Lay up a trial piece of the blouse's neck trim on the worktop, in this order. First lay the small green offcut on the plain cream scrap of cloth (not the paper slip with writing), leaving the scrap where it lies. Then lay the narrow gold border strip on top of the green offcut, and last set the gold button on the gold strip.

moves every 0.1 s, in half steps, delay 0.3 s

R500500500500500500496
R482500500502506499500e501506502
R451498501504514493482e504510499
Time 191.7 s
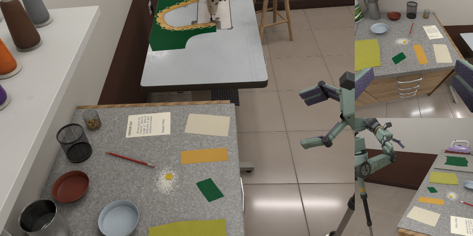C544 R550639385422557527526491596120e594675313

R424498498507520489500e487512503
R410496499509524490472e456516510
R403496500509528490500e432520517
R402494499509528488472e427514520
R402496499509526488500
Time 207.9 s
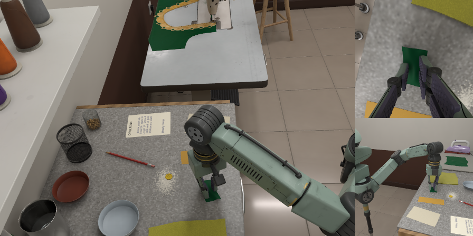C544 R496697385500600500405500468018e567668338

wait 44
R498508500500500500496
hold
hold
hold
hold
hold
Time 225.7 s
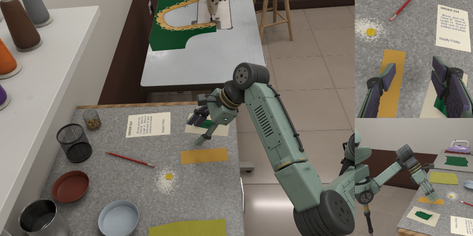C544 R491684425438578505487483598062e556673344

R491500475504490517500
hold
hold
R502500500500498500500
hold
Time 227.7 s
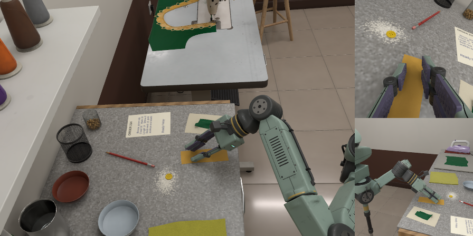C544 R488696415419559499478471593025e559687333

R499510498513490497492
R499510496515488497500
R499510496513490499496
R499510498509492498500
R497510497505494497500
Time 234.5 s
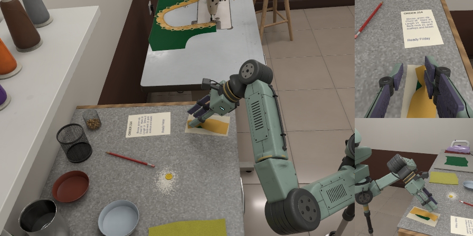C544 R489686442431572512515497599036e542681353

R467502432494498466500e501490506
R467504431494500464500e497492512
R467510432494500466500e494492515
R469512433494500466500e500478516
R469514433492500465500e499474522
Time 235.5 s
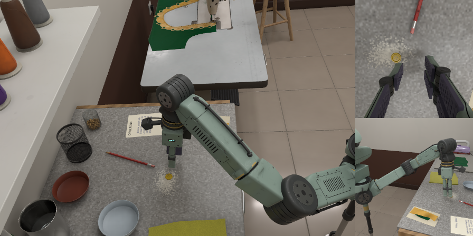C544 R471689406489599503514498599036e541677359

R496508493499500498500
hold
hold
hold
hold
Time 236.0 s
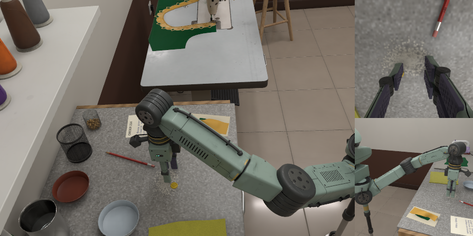C544 R468694399500600500514500599036e541673363

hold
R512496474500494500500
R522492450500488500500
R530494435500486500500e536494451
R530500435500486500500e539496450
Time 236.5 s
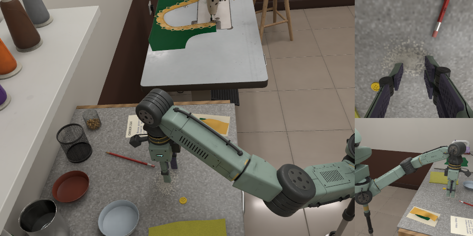C544 R468694399500600500513500599036e541673363

R529504439500488500500e533500455
R522506450500490498500e529504464
R513504472500494498500
hold
hold
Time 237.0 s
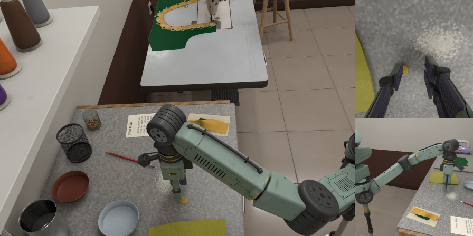C544 R475693383499600500502500600036e549673351

hold
R504508493500500500497
R507516487500500500496
R505520489
R501516496500500500492
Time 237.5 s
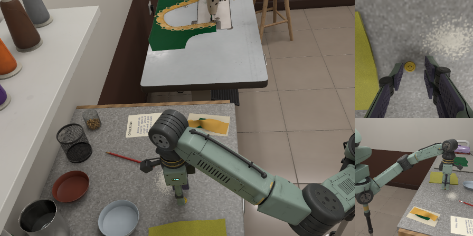C544 R477694380500600500500500600036e551673348

hold
hold
hold
R500502500500498500492
hold
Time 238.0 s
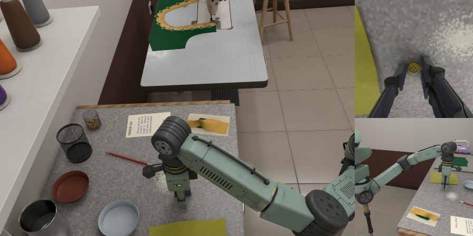C544 R477697379500600500500500600024e552675345

hold
hold
R500496500500500500494
R500486500
R500472500500502500500
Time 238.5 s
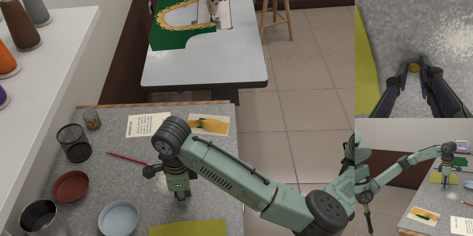C544 R477697379500600500499500600020e552675345

R500466500e502474519
R500472500e504474517
R500486502
hold
R500500500
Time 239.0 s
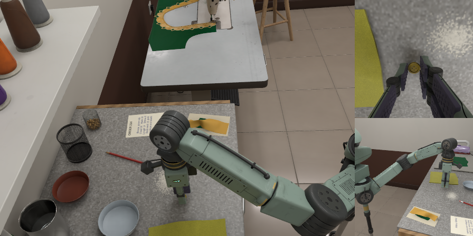C544 R477692378500600500500500600020e552672348

hold
R506496518500502500500
R517490549500506500500
R527484578500512500500e498482516
R533480596500514500500e496478524
R535482603500514500500e491482529
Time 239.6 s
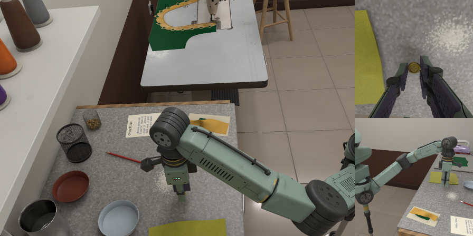C544 R478690380500600500500500600020e552671349

R535486605500514498500e486486532
R537488605500514498500e483486535
R537492605502514500500e483488537
R535498605502514500500e482490539
R535502605500514498500e479492544
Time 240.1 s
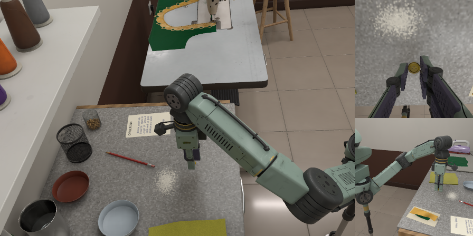C544 R486686404500600499512501599020e551666355

R536508601500512498500e477496544
R533518596502508500500e474506539
R528530583502506500500e465526533
R520538562e466532523
R513540540
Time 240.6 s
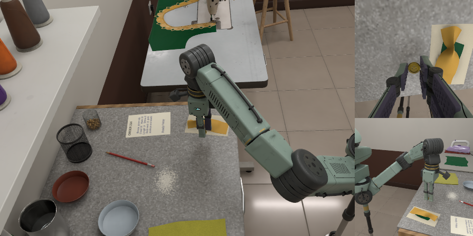C544 R496686432500600499524501597020e545663367

R509534523
R504524509500500500510
hold
hold
R500500500
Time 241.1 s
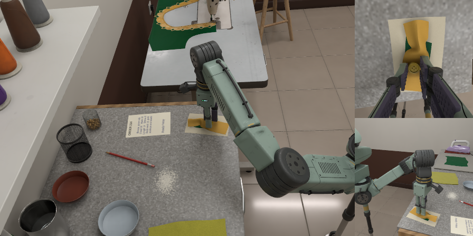C544 R502695447500600500527500596020e539669372

hold
hold
R500496500500500500504
R500490500
R500482500500500500511
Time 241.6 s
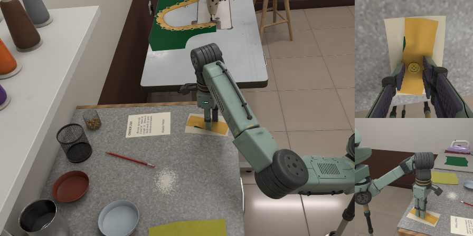C544 R502696447500600500527500596030e538670372

R500474500
R500476500
hold
R500498500
hold
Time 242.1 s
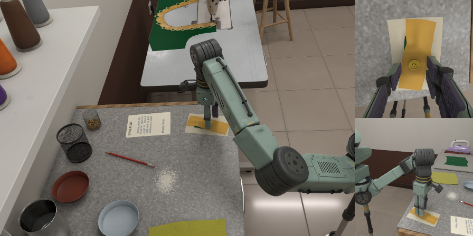C544 R501693447500600500526500596042e539669373

hold
R500486500503500513503e518484486
R502472500508498527507e527478472
R508464500509498533500e522490468
R508466500509498533507e512504468
R509468498509498533500e513504470
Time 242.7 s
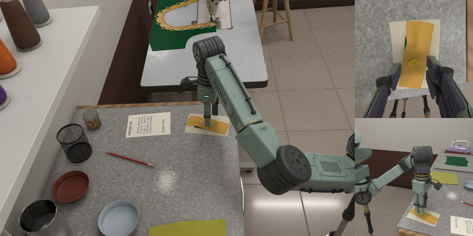C544 R501689447494600501526500596044e540667373

R513466499509498533504e522494468
R515468499507498530500
R515470499507500530504e516500475
R513468499507500532500e514504475
R510470500507498530500
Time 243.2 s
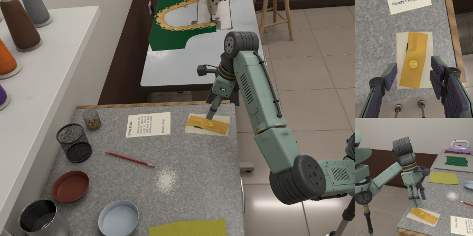C544 R504680447465593509524500597056e545665364

R506480499506498518500
R504492499503500507500
R500500500
hold
hold
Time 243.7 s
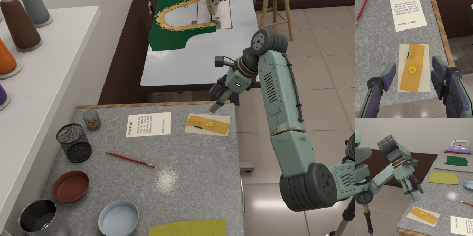C544 R507674447444582514523500597060e549665358

hold
hold
hold
hold
hold
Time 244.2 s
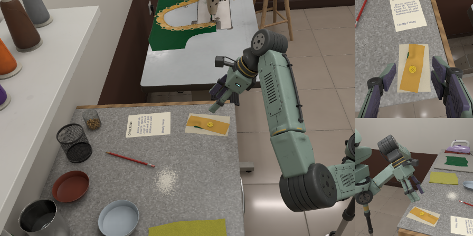C544 R507674447444582514524500597060e549665358

hold
hold
hold
hold
hold
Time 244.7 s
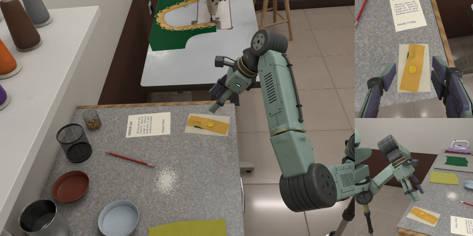C544 R507674447444582514524500597060e549665358

done
